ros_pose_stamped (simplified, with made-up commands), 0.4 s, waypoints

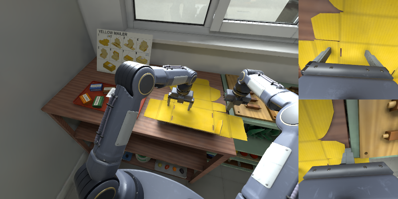R 621 -268 19, 0 -1 -100, 4 -100 1, 0. L 549 8 15, 1 0 -100, 3 -100 0, 109. Base. Head 18 48. Camera 46 24 596, 64 21 -74, 32 -95 0
right_pose: {position: {x: 0.6208, y: -0.2680, z: 0.0191}, orientation: {x: 1.000, y: 0.019, z: 0.002, w: 0.004}}
right_gripper: {position: 0.0000}
left_pose: {position: {x: 0.5489, y: 0.0080, z: 0.0147}, orientation: {x: -1.000, y: -0.016, z: -0.004, w: 0.000}}
left_gripper: {position: 0.1094}
base: {forward: 0.0000, left: 0.0000, turn_left: 0.000}
head: {pan: 0.322, tilt: 0.836}

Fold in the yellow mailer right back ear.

right_pose: {position: {x: 0.6209, y: -0.2553, z: 0.0500}, orientation: {x: 1.000, y: 0.019, z: 0.002, w: 0.001}}
right_gripper: {position: 0.0003}
left_pose: {position: {x: 0.5471, y: 0.0088, z: -0.0009}, orientation: {x: -1.000, y: -0.009, z: 0.000, w: 0.009}}
left_gripper: {position: 0.1100}
base: {forward: 0.0000, left: 0.0002, turn_left: 0.000}
head: {pan: 0.319, tilt: 0.836}
